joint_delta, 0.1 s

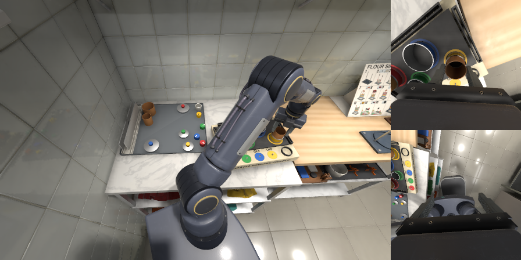R joints -33 16 10 68 -18 109 39, 369 -80 463, 0 0 -100, 0 -100 0, 110. L joints 0 41 -20 76 -7 59 29, 549 341 120, 1 0 -100, 65 -76 0, 50. Torso joints 530. Base. Head 68 52. Camera 1 70 717, 23 57 -79, 93 -37 0

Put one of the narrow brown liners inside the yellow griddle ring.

L503504500504500491499498 B500500500 E499500
